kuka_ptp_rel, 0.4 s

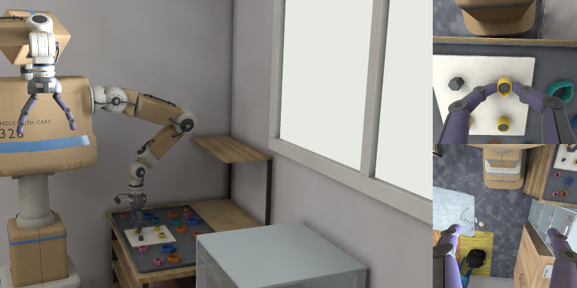R joints 146 -17 -99 71 -84 58 87, 283 25 513, 0 0 -100, 0 100 0, 126, tips 0 -74 146, 0 74 147. L joints 0 77 -106 126 24 -48 75, -23 377 33, 0 0 -100, -100 2 0, 18, tips 0 17 146, 0 -18 146. Torso joints 589. Base. Camera 1780 -155 781, -88 43 -21, 43 90 1

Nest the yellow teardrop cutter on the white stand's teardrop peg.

L: PTP_REL {A1 0.18, A2 -0.35, A3 0.19, A4 -0.66, A5 -0.74, A6 0.22, A7 0.92}
L: GRIP(3.9)
L: SET_thumb({thumb_x 0.0, thumb_y 3.9, thumb_z 1.4})
L: SET_index({index_x 0.0, index_y -5.4, index_z 2.0})
